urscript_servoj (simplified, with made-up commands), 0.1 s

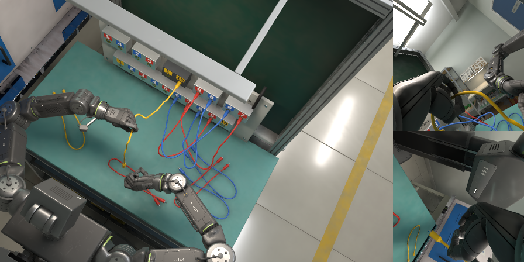R joints 110 63 -119 127 -14 44 16, 356 -62 217, 34 84 -43, -93 37 -1, 14, tips 14 21 90, 14 58 91, 5 37 62, -8 34 56, -18 32 50. L joints 68 42 -49 115 109 -39 -19, 454 -14 356, 10 -73 -68, -14 66 -73, 0, tips 15 -38 89, 15 -51 90, 5 -38 53, -9 -36 47, -18 -35 42. Torso joints 656. Base. Camera 16 -312 1710, 38 8 -92, 49 -86 13
right: servoj([1.9255, 1.1075, -2.0852, 2.2208, -0.2488, 0.7766, 0.2729])
right: rq_move(211)
right: set_thumb([0.014, 0.021, 0.090])
right: set_index([0.014, 0.058, 0.091])
right: set_middle([0.005, 0.037, 0.062])
right: set_ring([-0.008, 0.034, 0.056])
right: set_little([-0.018, 0.032, 0.050])
left: servoj([1.1807, 0.7326, -0.8467, 2.0050, 1.9079, -0.6747, -0.3320])
left: rq_move(255)
left: set_thumb([0.015, -0.038, 0.089])
left: set_index([0.015, -0.051, 0.090])
left: set_middle([0.005, -0.038, 0.053])
left: set_ring([-0.009, -0.036, 0.047])
left: set_little([-0.018, -0.035, 0.042])
set_torso([0.656])
set_base([0.000, 0.000, 0.0000])

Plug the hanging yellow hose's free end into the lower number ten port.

right: servoj([1.8613, 1.0037, -2.0607, 2.1742, -0.2371, 0.7043, 0.2378])
right: set_index([0.014, 0.059, 0.091])
right: set_ring([-0.009, 0.034, 0.056])
right: set_little([-0.017, 0.033, 0.050])
left: set_thumb([0.018, -0.052, 0.080])
left: set_index([0.018, -0.038, 0.084])
left: set_little([-0.018, -0.035, 0.043])
set_base([0.000, 0.000, -0.0002])
